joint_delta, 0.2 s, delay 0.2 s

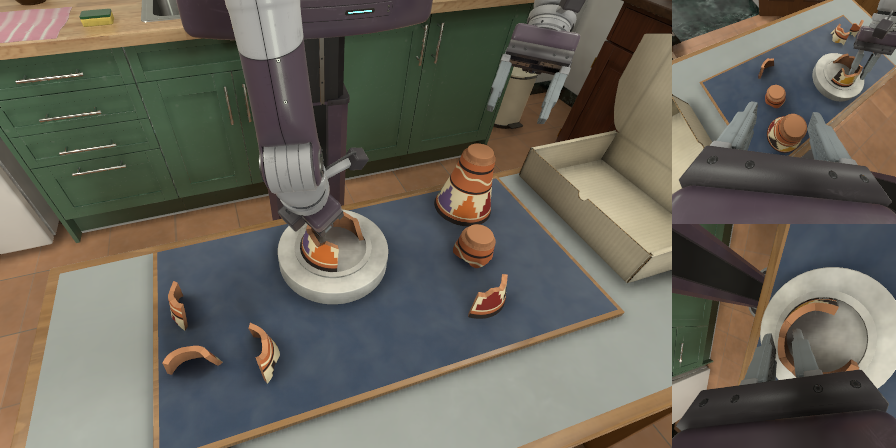R joints -15 65 19 82 27 40 48, 358 -40 80, -43 19 -88, 79 56 -26, 26. L joints 57 -16 94 80 -114 -52 -153, 320 299 234, 56 -45 -69, -62 -78 1, 70. Torso joints 918. Camera 824 -108 561, -68 15 -72, 20 98 1

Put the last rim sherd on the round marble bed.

R503489497506490507508500 L500499500500500500500500
